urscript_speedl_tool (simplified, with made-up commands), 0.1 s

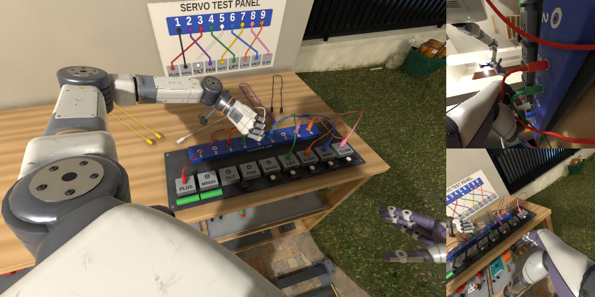R 351 418 120, -76 53 37, 51 15 85, 96, tips 15 -12 123, 21 106 124, 4 106 125, -13 107 122, -28 104 102. L 134 455 457, 82 55 19, -25 5 97, 1, tips 18 -35 106, 18 -57 108, 6 -45 63, -10 -43 56, -22 -42 51. Base. Head 40 50. Camera 524, 0 77 64, 100 0 0

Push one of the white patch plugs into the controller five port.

right: speedl(in_tool([0.000, 0.000, 0.000, 0.00, 0.00, 0.00]), a=5)
right: rq_move(0)
right: set_thumb([0.000, 0.000, 0.000])
right: set_index([0.000, 0.000, 0.000])
right: set_middle([0.000, 0.000, 0.000])
right: set_ring([0.000, 0.000, 0.000])
right: set_little([0.000, 0.000, 0.000])
left: speedl(in_tool([0.028, 0.003, 0.013, -0.04, -0.02, 0.07]), a=5)
left: rq_move(255)
left: set_thumb([0.000, 0.000, 0.000])
left: set_index([0.000, 0.000, 0.000])
left: set_middle([0.000, 0.000, 0.000])
left: set_ring([0.000, 0.000, 0.000])
left: set_little([0.000, 0.000, 0.000])
set_base([0.000, 0.000, 0.00])
set_head([0.00, 0.00])
